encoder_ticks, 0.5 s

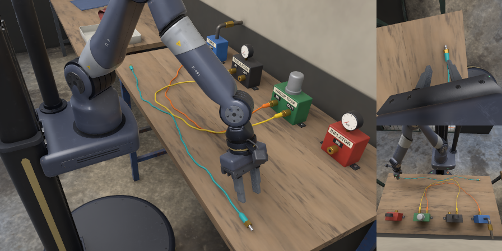R joints 56 42 91 -17 30 39, 322 -450 73, 6 -35 -94, -99 -15 -1, 40. Torso joints 537. Base. Camera -49 -833 673, 36 70 -61, 89 -45 2
2686,2526,3080,1851,2384,2494,40,537,0,0,2048

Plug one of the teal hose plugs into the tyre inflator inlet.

2718,2568,3052,1802,2387,2594,40,537,0,0,2048
